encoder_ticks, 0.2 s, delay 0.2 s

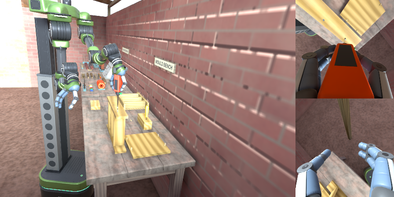R joints 55 -12 139 0 -69 135, 263 -590 358, -14 -59 -80, -92 37 -11, 70, tips 0 -44 146, 12 42 147, -12 43 147. L joints -57 58 53 -16 -73 -155, 507 -386 422, 0 -2 -100, 85 -53 1, 35, tips 0 26 144, 12 -27 145, -12 -26 146. Torso joints 749. Base. Camera 723 -1503 745, -2 95 -31, 100 5 8
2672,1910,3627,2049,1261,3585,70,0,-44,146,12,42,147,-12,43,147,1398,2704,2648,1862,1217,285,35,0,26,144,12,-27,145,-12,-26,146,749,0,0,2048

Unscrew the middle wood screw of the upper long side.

2673,1909,3627,2049,1262,3585,70,0,-44,146,12,43,147,-12,43,147,1400,2685,2693,1865,1190,276,21,0,-6,129,12,-1,137,-12,1,137,749,0,0,2048
